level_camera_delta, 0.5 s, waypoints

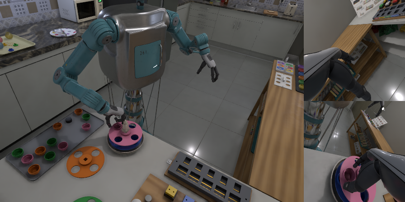R -128 700 691, 0 100 0, 92 0 39, 34, tips 15 13 124, 15 80 125, 6 43 73. L 385 579 1030, 0 100 0, -69 0 73, 96, tips 15 12 123, 21 -106 124, 4 -106 125. Base. Camera 1632, 5 61 79, 100 -8 0

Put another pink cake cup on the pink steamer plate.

R413499526500521500501t500500500i500500500m500500502 L500500500 B500500500
